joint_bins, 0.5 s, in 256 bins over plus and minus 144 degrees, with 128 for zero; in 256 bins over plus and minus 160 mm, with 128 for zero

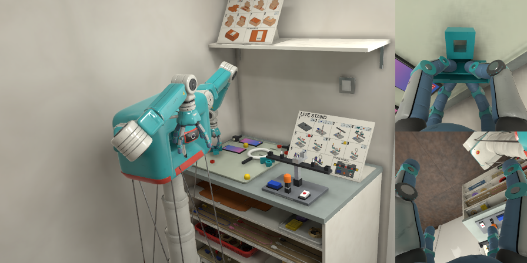R joints 92 66 -44 127 124 -108 1, 284 -209 453, 0 0 -100, 0 100 0, 126, tips 0 -73 123, 72 0 123, 0 72 123, -72 0 123. L joints 6 108 -125 108 -92 -28 -108, -128 605 55, 0 1 -100, -19 -98 -1, 20, tips 0 16 122, 17 0 122, 0 -18 122, -18 0 122. Torso joints 565. Base. Camera 1040 -1264 961, -53 78 -34, 84 53 -11

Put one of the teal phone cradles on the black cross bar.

128 128 128 128 128 128 128 255 128 128 128 128 128 128 128 128 128 128 128 128 132 133 132 140 151 120 123 11 128 128 128 128 128 128 128 128 128 128 128 128 128 128 128 128
